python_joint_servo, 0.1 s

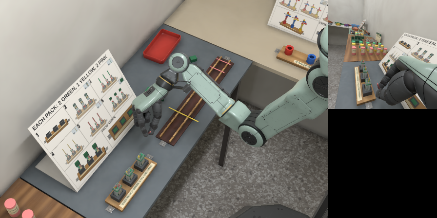R joints 13 18 96 52 -100 -34, 583 81 123, -20 40 -90, 70 70 15, 0, tips 19 46 148, 22 65 151, 8 52 83, -13 49 74. Torso joints 676. Base. Camera 132 928 1449, 26 -57 -78, -90 -43 1
arm.servo_j([0.222, 0.315, 1.683, 0.905, -1.745, -0.596])
arm.gripper.move(0.000)
arm.move_thumb(0.019, 0.046, 0.148)
arm.move_index(0.022, 0.065, 0.151)
arm.move_middle(0.008, 0.052, 0.083)
arm.move_ring(-0.013, 0.049, 0.074)
torso.move(0.676)
base.move(0.000, 0.000, 0.000)

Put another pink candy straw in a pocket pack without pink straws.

arm.servo_j([0.166, 0.349, 1.621, 0.927, -1.715, -0.426])
arm.move_thumb(0.019, 0.050, 0.147)
arm.move_index(0.023, 0.061, 0.149)
arm.move_ring(-0.013, 0.049, 0.073)
